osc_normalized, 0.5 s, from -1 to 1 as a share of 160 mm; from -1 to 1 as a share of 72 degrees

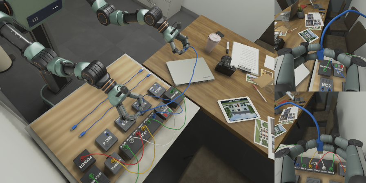R 862 -213 381, 90 0 -43, 0 -100 0, 7, tips 0 -14 130, 12 8 131, -12 12 131. L 865 217 381, 90 0 -44, 0 -100 0, 7, tips 0 15 129, 12 -7 130, -12 -12 130. Base. Camera 967 -489 1006, -23 48 -84, 84 54 8

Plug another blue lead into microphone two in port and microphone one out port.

[0.005, 0.001, -0.004, 0.000, 0.000, 0.000, 1.00, 0.000, 0.000, 0.000, 0.000, 0.000, 0.000, 0.000, 0.000, 0.000, 0.005, 0.001, -0.004, 0.000, 0.000, 0.000, 1.00, 0.000, 0.000, 0.000, 0.000, 0.000, 0.000, 0.000, 0.000, 0.000, 0.000, 0.000, 0.000]
